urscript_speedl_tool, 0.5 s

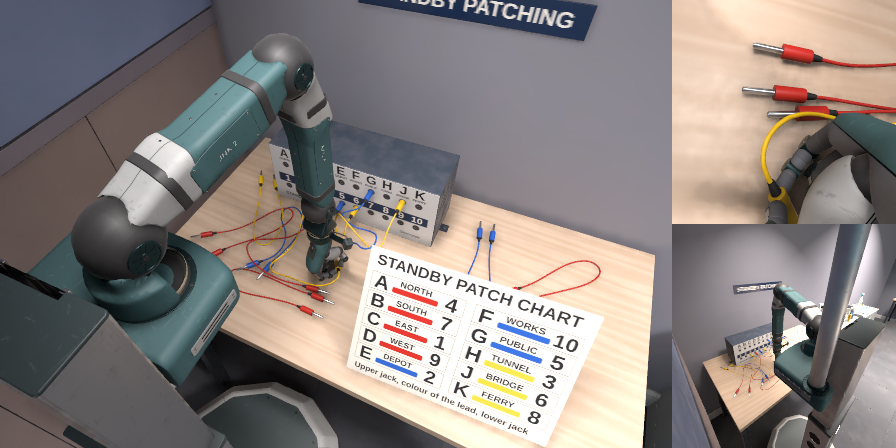R -37 948 661, 54 81 24, -73 59 -34, 4, tips 17 32 108, 20 56 111, 7 45 63. Base. Camera 963, -3 76 65, 100 5 0

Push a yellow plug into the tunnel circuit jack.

speedl(in_tool([0.000, 0.000, 0.000, 0.00, 0.00, 0.00]), a=5)
rq_move(201)
set_thumb([-0.002, -0.025, 0.002])
set_index([-0.004, 0.034, -0.003])
set_middle([0.000, -0.002, 0.012])
set_base([0.000, 0.000, 0.000])
